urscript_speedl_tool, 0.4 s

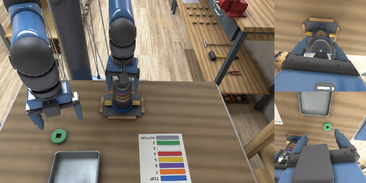R -189 479 298, 0 100 0, -95 0 -30, 94. L -23 527 474, 0 100 0, -100 0 8, 82. Base. Camera 653, 4 76 65, 100 -6 0

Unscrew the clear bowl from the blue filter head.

speedl(in_tool([0.000, 0.000, 0.000, 0.00, 0.00, 0.00]), a=5) # right
rq_move(0) # right
speedl(in_tool([0.001, 0.000, -0.002, 0.00, 0.00, 0.00]), a=5) # left
rq_move(32) # left
set_base([0.000, 0.000, 0.000])
